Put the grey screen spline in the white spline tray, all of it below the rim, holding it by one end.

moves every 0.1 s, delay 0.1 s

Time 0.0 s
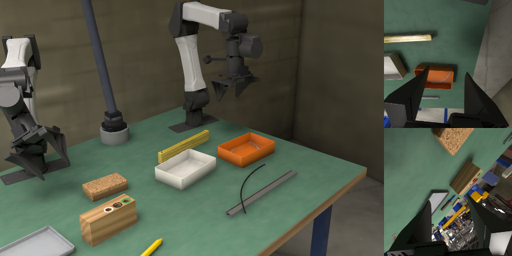C523 R408635499552569449585449517075 L524627607499600501581500558075

hold
L503502496499500499500
L508506491498499496460
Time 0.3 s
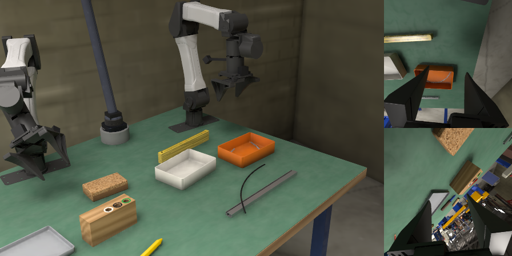C523 R408635499552569449585449517075 L524627606499600501581500558075

L516512482496498493460
L523517473494497490460
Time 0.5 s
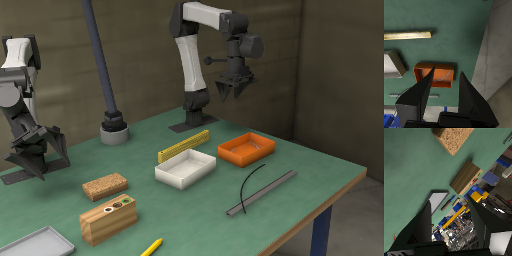C523 R408635499552569449585449517075 L526628605502600500581499559042

L529522464492496488500
L533526458490495485500
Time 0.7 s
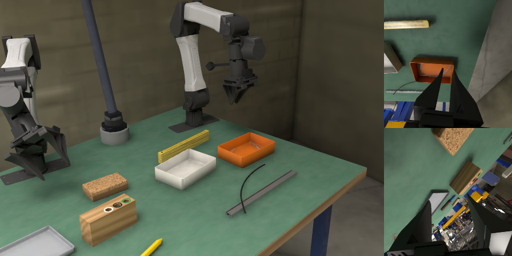C523 R408635499552569449585449517075 L530631600508600496580496560013

L534527457489495485500
L532525461489495486500
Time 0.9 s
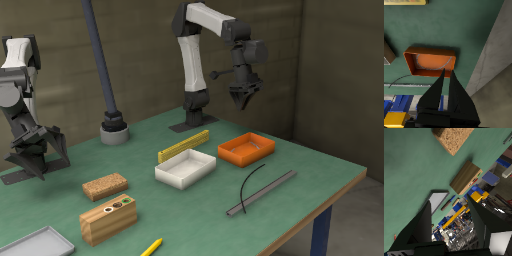C523 R408635499552569449585449517075 L536636592518598490577493563013

L526521468491496489500
L519516476493497492500
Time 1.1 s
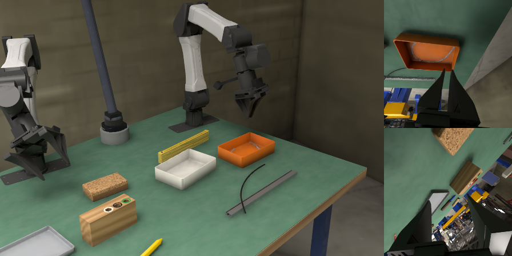C523 R408635499552569449585449517075 L542640586526595484575491566013

L512511485
hold
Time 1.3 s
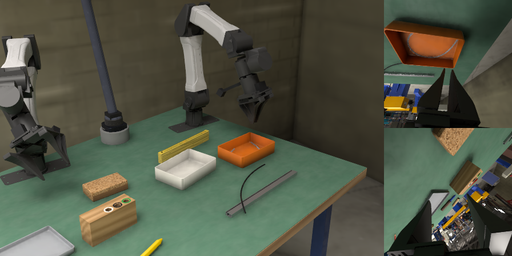C523 R408635499552569449585449517075 L545642582530593481573490567013

hold
hold
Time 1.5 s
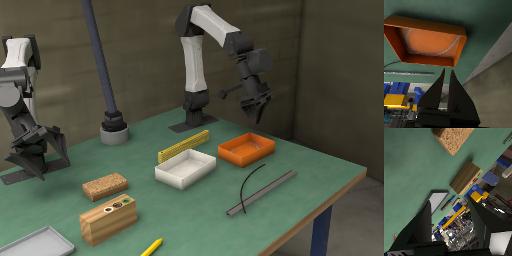C523 R408635499552569449585449517075 L546642581531593480573490567013

L502514501502499499500
L505526502504500499500
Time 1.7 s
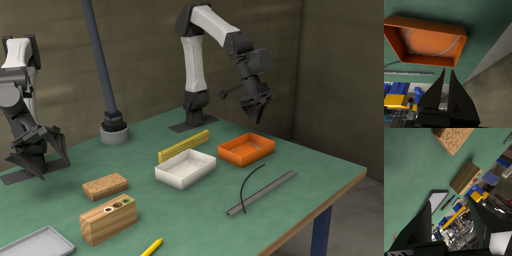C523 R408635499552569449585449517075 L546643581531593480573490567013

L507537504505500499500
L506540504505501499500
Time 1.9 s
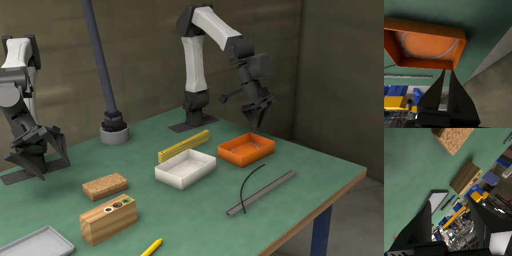C523 R408635499552569449585449517075 L547647581532593482573488567013

L505537505504500499500
L503532507503500499500
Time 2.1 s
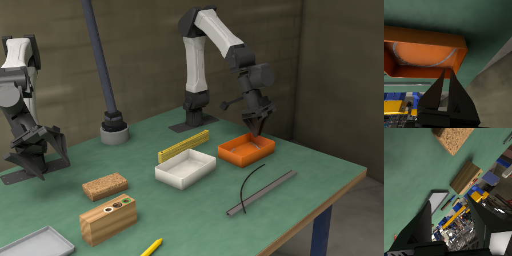C523 R408635499552569449585449517075 L548654582532593485573485567013

L502527509
L500523509
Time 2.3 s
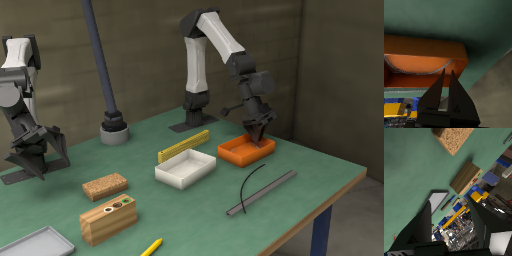C523 R408635499552569449585449517075 L548659583533593486573484566013

L500518507
L499512505
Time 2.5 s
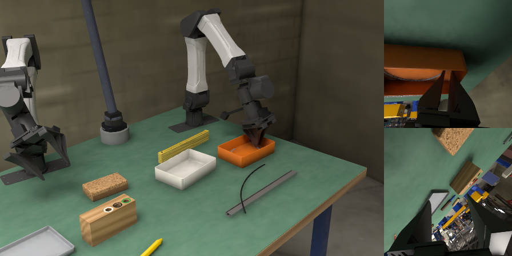C523 R408635499552569449585449517075 L548663584533593486573484566013

L498509505501499501487
hold
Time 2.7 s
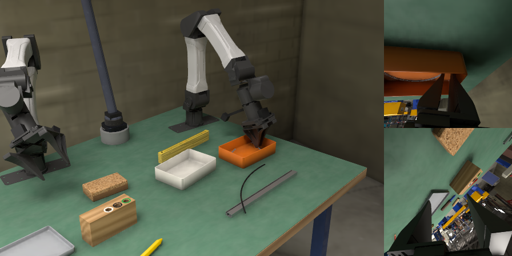C523 R408635499552569449585449517075 L549663583534593484573484567013

hold
hold
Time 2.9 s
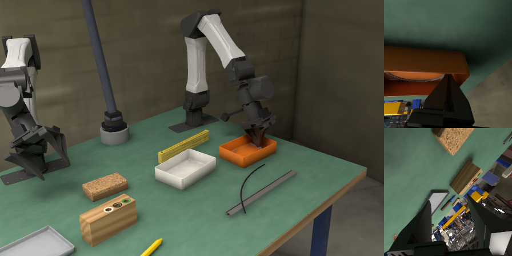C523 R408635499552569449585449517075 L549663583534593484573484567001

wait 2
L495501505503500502506
L493493503
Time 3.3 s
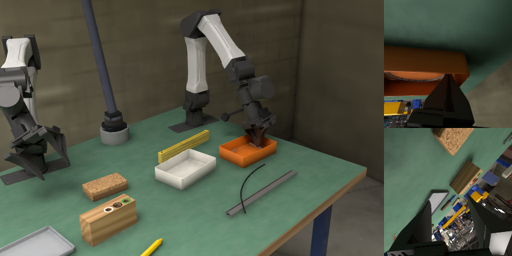C523 R408635499552569449585449517075 L549663583534593484573484567002

L490479499503500502506
L489465493501501501500
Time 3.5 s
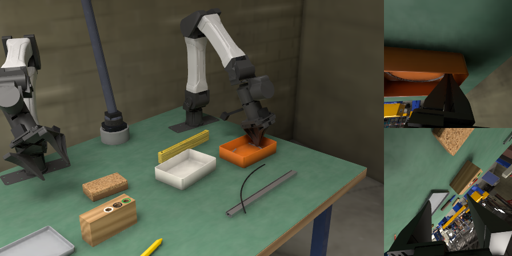C523 R408635499552569449585449517075 L548662584533594487573484566002

L489452486499503499500
L489445484498506499500
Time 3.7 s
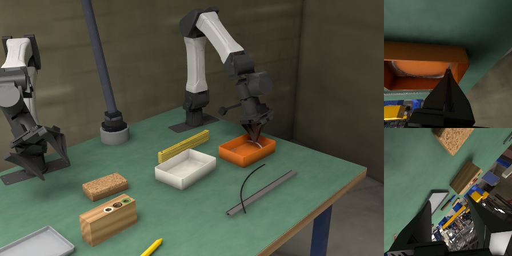C523 R408635499552569449585449517075 L546658583532594487574484566002

L486442484497511501500
L483439484497515502500
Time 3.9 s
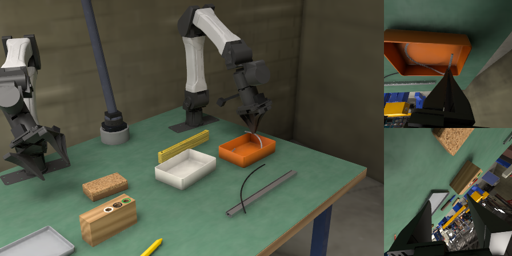C523 R408635499552569449585449517075 L544647580532594484576485563002

L480434483496519503500
L477431482496522503500
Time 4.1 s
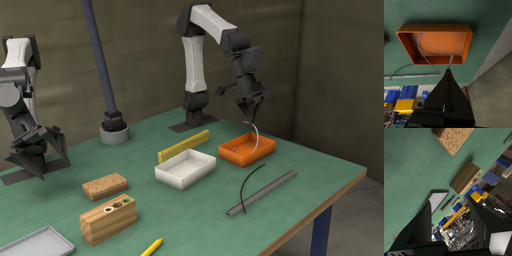C523 R408635499552569449585449517075 L541636577529594480582487555002

L470430479496527503500
L463435476496532502500
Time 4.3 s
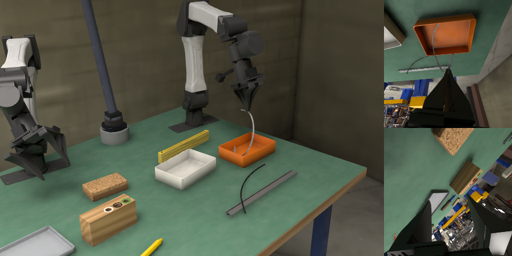C523 R408635499552569449585449517075 L538628574525594475587489547002

L452451472497536501500
L443468470498539499500
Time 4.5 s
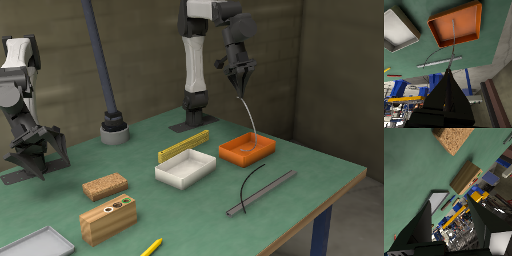C523 R408635499552569449585449517075 L531613569517593467596492526002

L438484468500541498500
L437493468500541497500
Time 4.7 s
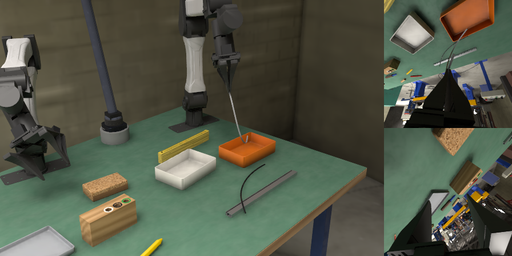C523 R408635499552569449585449517075 L524609565511593464599491509002

L441498470499537497500
L447500474499533497500
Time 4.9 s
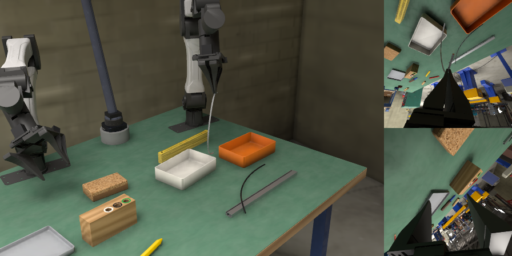C523 R408635499552569449585449517075 L511608558502592462597489479002

L456500478499528497500
L464500481499522498500
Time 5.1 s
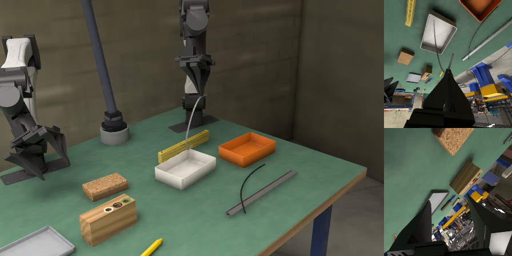C523 R408635499551569449585449517075 L502608554496592462591488461002

L473500486500516499500
L481500491500511499500
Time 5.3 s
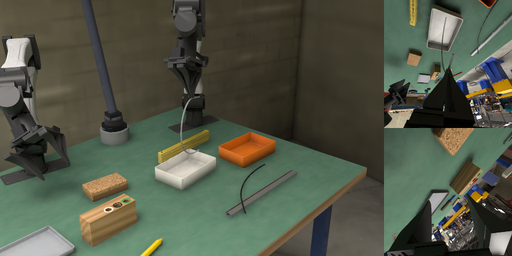C523 R408635499552569449585449517075 L496608551493592462585486450002

hold
L495500498
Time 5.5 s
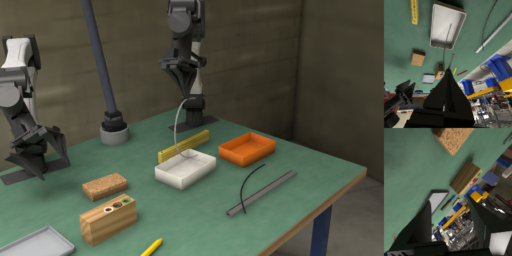C523 R408635499552569449585449517075 L493608550491592463582486445002

L497500498500502500500
hold
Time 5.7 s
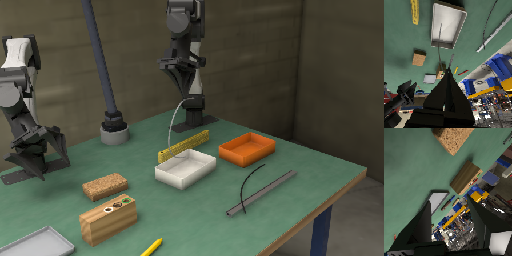C523 R408635499552569449585449517075 L493608549491592463582486444002

hold
hold
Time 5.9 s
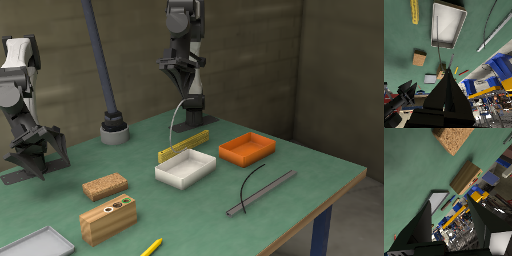C523 R408635499552569449585449517075 L493608549491592463581486444002

hold
hold
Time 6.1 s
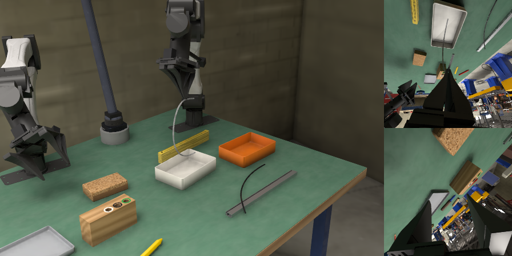C523 R408635499552569449585449517075 L493608549491592463581486444002

hold
hold
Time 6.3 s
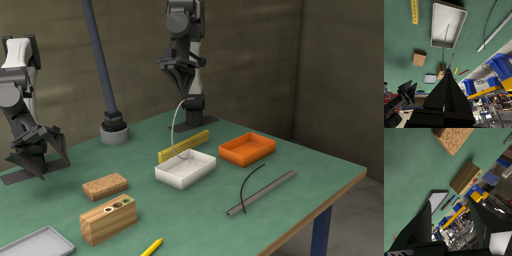C523 R408635499552569449585449517075 L493608549491592463581486444002

hold
hold
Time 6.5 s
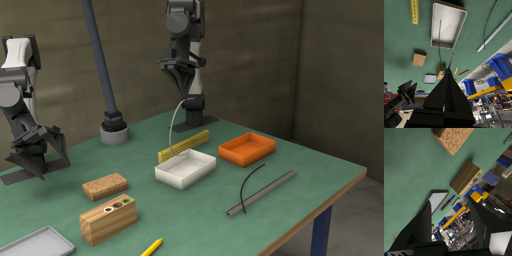C523 R408635499552569449585449517075 L493608549491592463581486444002

hold
hold
